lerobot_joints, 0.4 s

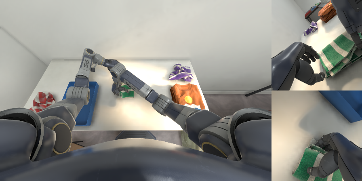R joints -24 41 -32 65 26 -93 -36, 407 99 45, 0 -47 -88, 0 88 -47, 61, tips 15 8 124, 21 84 125, 4 85 125, -12 82 122, -28 86 110. L joints 19 52 -22 36 71 -92 -97, 577 147 75, 0 -29 -96, 0 96 -29, 41, tips 15 -19 124, 21 -75 126, 4 -74 125, -13 -75 122, -28 -77 109. Torso joints 624. Base. Head 0 62. Camera 99 1 666, 47 0 -88, 0 -100 0
{"right_j1.pos": -24.2, "right_j2.pos": 40.9, "right_j3.pos": -32.1, "right_j4.pos": 65.4, "right_j5.pos": 26.0, "right_j6.pos": -93.3, "right_j7.pos": -35.8, "right_grip.pos": 64, "right_thumb_x.pos": 14.8, "right_thumb_y.pos": 7.8, "right_thumb_z.pos": 124.4, "right_index_x.pos": 21.1, "right_index_y.pos": 83.7, "right_index_z.pos": 125.4, "right_middle_x.pos": 4.1, "right_middle_y.pos": 84.8, "right_middle_z.pos": 125.1, "right_ring_x.pos": -12.3, "right_ring_y.pos": 82.4, "right_ring_z.pos": 122.3, "right_little_x.pos": -28.0, "right_little_y.pos": 85.5, "right_little_z.pos": 109.7, "left_j1.pos": 19.0, "left_j2.pos": 51.6, "left_j3.pos": -22.3, "left_j4.pos": 36.5, "left_j5.pos": 70.9, "left_j6.pos": -92.4, "left_j7.pos": -97.0, "left_grip.pos": 42, "left_thumb_x.pos": 15.3, "left_thumb_y.pos": -19.0, "left_thumb_z.pos": 124.4, "left_index_x.pos": 20.9, "left_index_y.pos": -74.8, "left_index_z.pos": 125.8, "left_middle_x.pos": 4.3, "left_middle_y.pos": -74.2, "left_middle_z.pos": 125.3, "left_ring_x.pos": -12.7, "left_ring_y.pos": -74.8, "left_ring_z.pos": 121.8, "left_little_x.pos": -27.9, "left_little_y.pos": -77.1, "left_little_z.pos": 108.9, "t1.pos": 623.9, "forward.pos": 0.0, "left.pos": 0.0, "turn_left.pos": 0.0, "pan.pos": -0.1, "tilt.pos": 61.9}

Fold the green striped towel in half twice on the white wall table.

{"right_j1.pos": -25.0, "right_j2.pos": 42.3, "right_j3.pos": -31.5, "right_j4.pos": 66.5, "right_j5.pos": 26.8, "right_j6.pos": -95.0, "right_j7.pos": -34.7, "right_grip.pos": 63, "right_thumb_x.pos": 14.8, "right_thumb_y.pos": 9.1, "right_thumb_z.pos": 124.4, "right_index_x.pos": 21.4, "right_index_y.pos": 85.0, "right_index_z.pos": 125.5, "right_middle_x.pos": 4.3, "right_middle_y.pos": 84.6, "right_middle_z.pos": 124.7, "right_ring_x.pos": -12.2, "right_ring_y.pos": 84.7, "right_ring_z.pos": 122.0, "right_little_x.pos": -27.6, "right_little_y.pos": 87.1, "right_little_z.pos": 109.3, "left_j1.pos": 19.0, "left_j2.pos": 51.6, "left_j3.pos": -22.3, "left_j4.pos": 36.5, "left_j5.pos": 70.9, "left_j6.pos": -92.4, "left_j7.pos": -97.0, "left_grip.pos": 42, "left_thumb_x.pos": 15.2, "left_thumb_y.pos": -18.6, "left_thumb_z.pos": 124.5, "left_index_x.pos": 20.7, "left_index_y.pos": -74.9, "left_index_z.pos": 125.6, "left_middle_x.pos": 3.8, "left_middle_y.pos": -74.2, "left_middle_z.pos": 124.7, "left_ring_x.pos": -13.2, "left_ring_y.pos": -74.3, "left_ring_z.pos": 122.0, "left_little_x.pos": -28.0, "left_little_y.pos": -76.6, "left_little_z.pos": 109.4, "t1.pos": 623.9, "forward.pos": 0.0, "left.pos": 0.0, "turn_left.pos": 0.0, "pan.pos": -0.1, "tilt.pos": 61.9}
